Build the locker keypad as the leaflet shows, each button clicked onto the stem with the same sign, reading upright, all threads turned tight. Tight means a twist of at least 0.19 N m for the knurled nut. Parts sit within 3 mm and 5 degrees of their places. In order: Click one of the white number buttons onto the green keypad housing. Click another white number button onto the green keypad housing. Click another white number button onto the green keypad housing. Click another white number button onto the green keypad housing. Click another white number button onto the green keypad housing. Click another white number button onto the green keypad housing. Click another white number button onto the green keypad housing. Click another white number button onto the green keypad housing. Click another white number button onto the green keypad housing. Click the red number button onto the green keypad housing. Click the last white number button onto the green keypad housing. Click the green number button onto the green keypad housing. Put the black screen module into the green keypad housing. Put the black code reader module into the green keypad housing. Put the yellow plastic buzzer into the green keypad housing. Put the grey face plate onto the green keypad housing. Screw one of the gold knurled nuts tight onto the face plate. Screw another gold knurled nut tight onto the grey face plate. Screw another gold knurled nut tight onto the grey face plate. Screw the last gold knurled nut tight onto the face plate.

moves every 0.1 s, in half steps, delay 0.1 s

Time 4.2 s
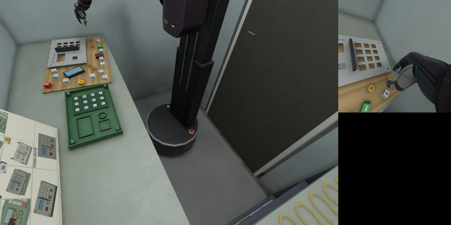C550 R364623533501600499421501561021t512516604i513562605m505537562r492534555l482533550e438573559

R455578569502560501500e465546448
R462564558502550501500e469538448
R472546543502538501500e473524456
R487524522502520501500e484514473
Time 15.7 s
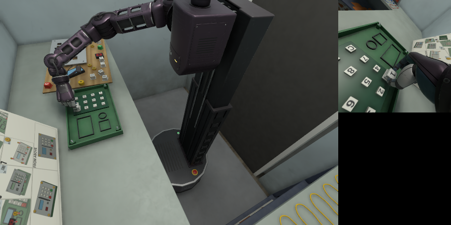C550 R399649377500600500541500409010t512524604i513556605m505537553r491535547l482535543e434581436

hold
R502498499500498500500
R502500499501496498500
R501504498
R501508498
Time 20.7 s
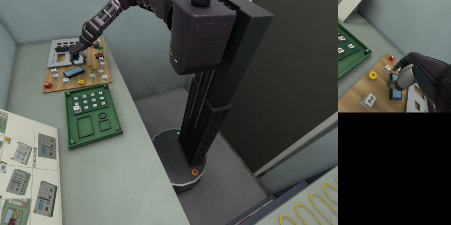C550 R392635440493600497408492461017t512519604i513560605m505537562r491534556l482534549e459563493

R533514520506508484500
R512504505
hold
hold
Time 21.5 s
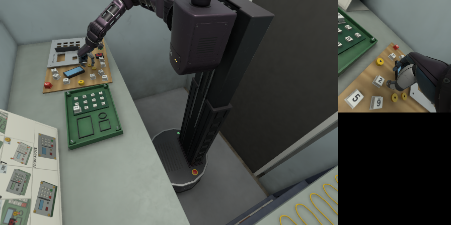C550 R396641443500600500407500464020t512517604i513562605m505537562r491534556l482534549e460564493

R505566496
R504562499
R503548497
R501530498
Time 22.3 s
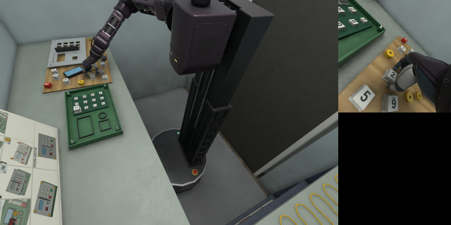C550 R397655443500600500407500463021t512516604i513563605m505537562r491534556l482534549e456571489

hold
Rt501504500i500496500l501499501
hold
Ri500496500
Rt500503500i500496500
Rt500503500i500496500
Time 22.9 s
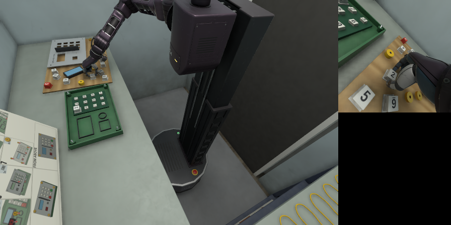C550 R397655443500600500407500463016t513520604i513559605m505537562r491534556l482533550e456571490

Ri500496500
Rt500503500i500496500
Rt500501500i500498500
Rt500507499i501492498m500500499r500500498l500500498
Rt501513497i502487496m500500497
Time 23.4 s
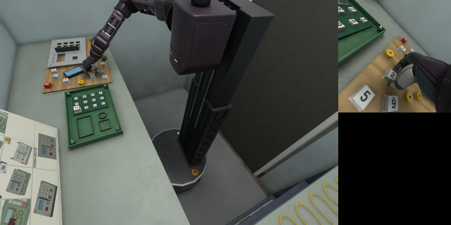C550 R397655443500600500407500463012t513521604i513556605m505537562r491534555l482533550e456571490

R501484498t501514496i502486495r500500497l501500498
R501458498t501515496i502486496m500500497l501500498
R502428485m500500497r500500498
R501408460500498500500r500500498l500500498e502458508
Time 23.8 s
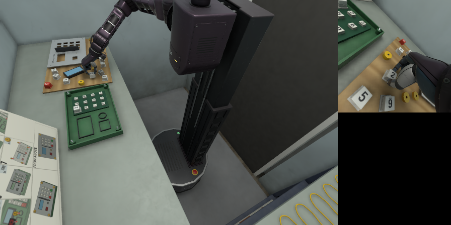C550 R397650443500600500407500463011t513522604i513555605m505537559r491533553l483533548e457569490

R500418425m500500497r500500498l500500498
R499452392500496500500
R497484370m500500498r500500498l500501498
R497498362500496500500m500500498r500500498
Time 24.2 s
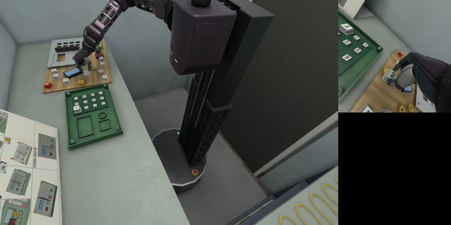C550 R396637428500600500408500462011t513522604i513555605m506537555r492533551l482533545e454564488

R496500360e433508407
R499498363501496502500
R500504365m500501499r500501499l500501499
R500516373
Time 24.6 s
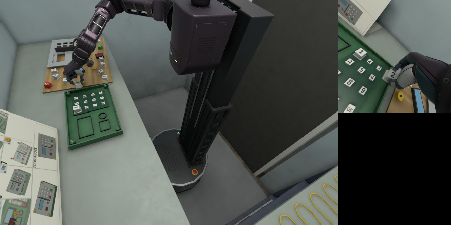C550 R395638398500600501408500460011t513522604i513555605m506537554r492533549l482534544e439567466

R499532401500498500500
R500550448e487530447
R502550485t502515496r500501499
R502538501
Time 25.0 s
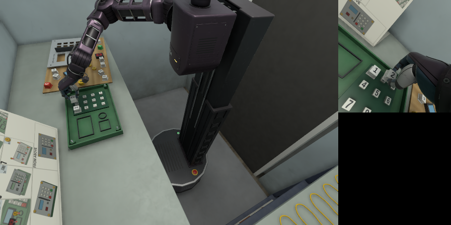C550 R395646385500600501409501459011t513523604i513555605m506538553r492534548l482535543e435572453

R504518501
hold
hold
R502500499
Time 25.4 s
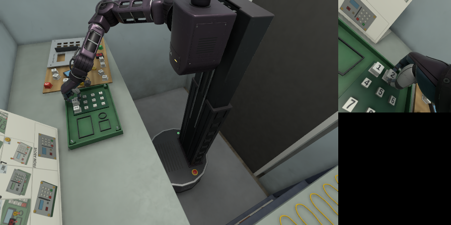C550 R395648385500600500409500459011t513523604i513555605m506538553r492535548l482535543e435574453

hold
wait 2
R500498500
R501500502500502500500
R501500502
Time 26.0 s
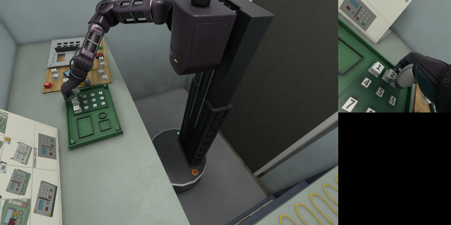C550 R395648385500600501409500459011t513523604i513555605m506538553r492535548l482535543e435574453

R502502499
R502504499
R501508498
R502510499
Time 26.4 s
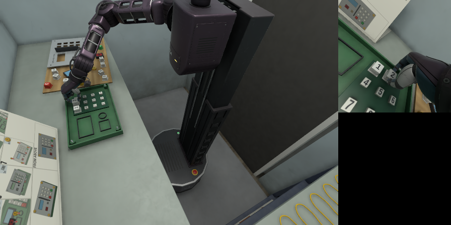C550 R395649386500600500408500460011t513523604i513555605m506538553r492535548l482535543e435575453

R501510498
R502514499
R502514499
R502512499
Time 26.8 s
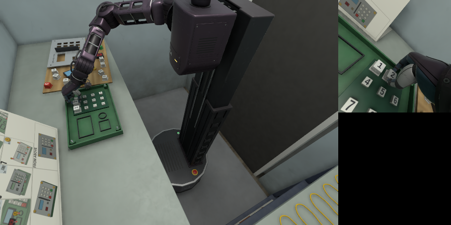C550 R395652386500600500409500460011t513523604i513555605m506538553r492535548l482535543e435577452

R502512499
R500512500
hold
hold
R502506499500500500500t501511497i502490497r500501499
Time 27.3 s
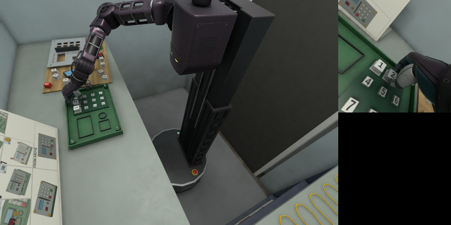C550 R395652386500600500409500460011t513523604i513555605m506538553r492535548l482535543e435577452

R502500499t500504499i500496499r500501500
R502498499t500499500i500501500r500499500
R500492500t500497500i500503500r500499500
R502466499t500497500i500503500
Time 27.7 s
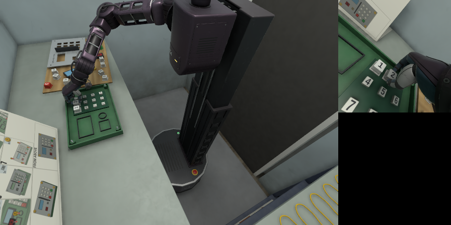C550 R395652386500600500409500460014t513521604i513557605m506538553r492535548l482535543e435577453

R502440506501504502500e496458516
R499424535501520502500m500500501r500500501l500500501
R499432573500538500500i500501500m500499504r500498502
R497456602499554498500m500498506r500499505l500498505
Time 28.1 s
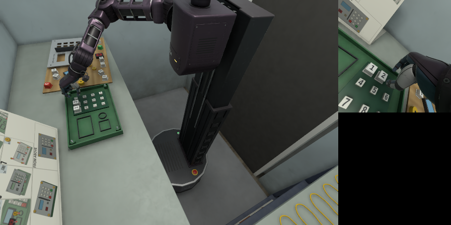C550 R394639392499600500404499471017t513519604i513559605m506537554r492534548l482535544e436569459

R498482619499560498500i500501500m500499506l500499503
R495496624500564500500m500500505r500500503e530498562
R496500626502566499500r500500502l500500501e528494555
R494500622502566499500r500500503l501499503e528496550
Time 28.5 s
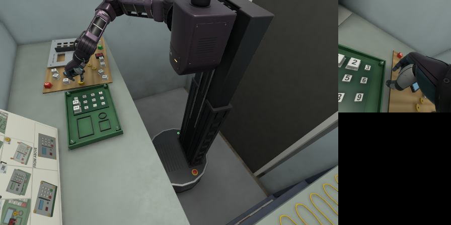C550 R393637416499600500401500512017t513519604i513560605m506536561r492533553l482533547e442568471

R495500624502566499500m500500501e530496550
R495498624502566499500e528498542
R495500624502566499500e525488537
R495500624500566500500e521476531
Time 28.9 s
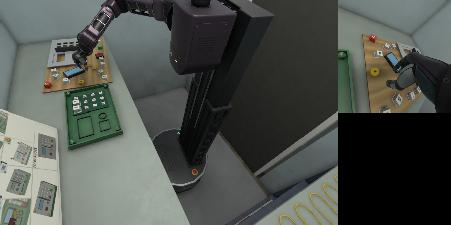C550 R392637440500600500416500554017t513519604i513560605m506536562r492533555l482532550e447567480

R495498624501564502500e517478524
R495498624502564499500e519484524
R495500624502564499500e510486514
R494500622502564499500e510490512
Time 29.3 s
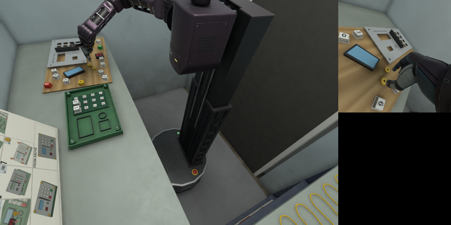C550 R391637465500600500446500584017t513519604i513560605m506536562r492533555l482532550e450563484

R494498622502564501500e506496507
R494498622502566499500
R496496619500562500500
R498500596500552500500
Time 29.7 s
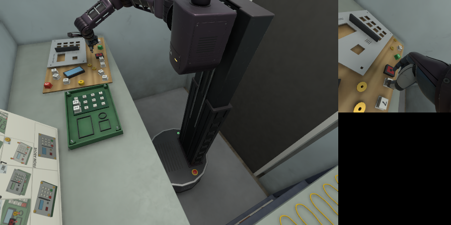C550 R390637488500600500486500599017t513519604i513560605m506536562r492533555l482532550e451564485

R498498569501536502500
R499498534502518501500
hold
hold
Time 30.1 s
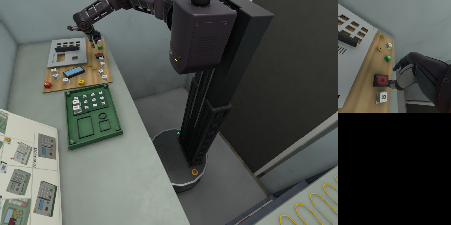C550 R389637498500600500504500600017t513519604i513560605m506536562r492533555l482532550e450565484

R501498498
R501498498500500500500
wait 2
B500498503
B499492513
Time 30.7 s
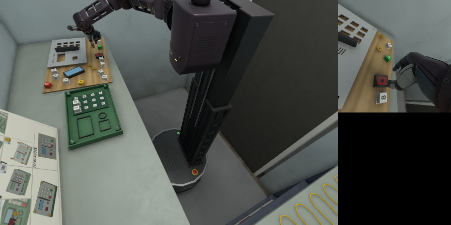C550 R389637498500600500503500600017t513519604i513560605m506536562r492533555l482532550e450565484

B498483528
B498474543
B498466555
B498460565
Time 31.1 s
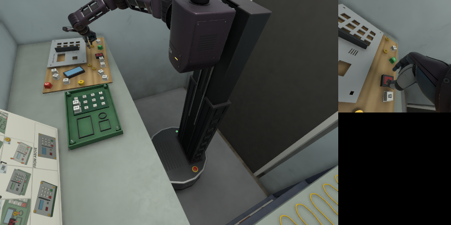C550 R379637492500600500494500600017t513519604i513560605m506536562r492533555l482532550e439565483

B498455574
B498453577
B498453578
B498456574
